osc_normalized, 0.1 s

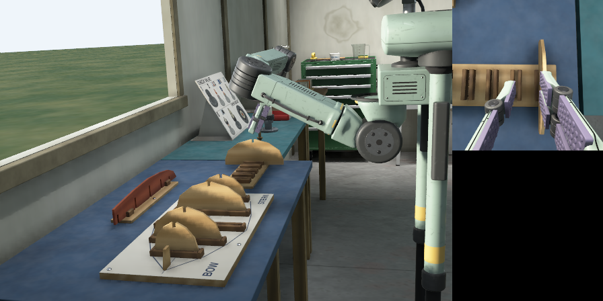R 621 -385 146, 43 0 -90, -1 -100 -1, 30. Base. Camera 252 1395 477, 25 -94 -22, -97 -24 -6

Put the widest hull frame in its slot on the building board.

[0.007, -0.054, -0.023, 0.000, 0.000, 0.000, 0.50, 0.000, 0.000, 0.000]
